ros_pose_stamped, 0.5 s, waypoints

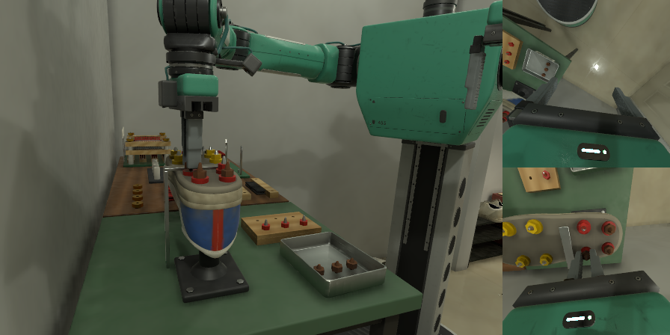R 740 -99 194, 1 1 -100, 32 95 1, 15. L 473 253 295, -1 0 -100, 0 100 0, 110. Camera 1001 299 286, -68 -70 -21, -72 69 4
right_pose: {position: {x: 0.7395, y: -0.0993, z: 0.1944}, orientation: {x: 0.165, y: 0.986, z: 0.005, w: 0.002}}
right_gripper: {position: 0.0151}
left_pose: {position: {x: 0.4734, y: 0.2529, z: 0.2952}, orientation: {x: 0.000, y: -1.000, z: 0.000, w: 0.003}}
left_gripper: {position: 0.1100}

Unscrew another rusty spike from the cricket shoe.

right_pose: {position: {x: 0.7401, y: -0.1008, z: 0.1944}, orientation: {x: -0.141, y: 0.990, z: 0.000, w: 0.005}}
right_gripper: {position: 0.0301}
left_pose: {position: {x: 0.4736, y: 0.2524, z: 0.2952}, orientation: {x: 0.000, y: -1.000, z: -0.001, w: 0.003}}
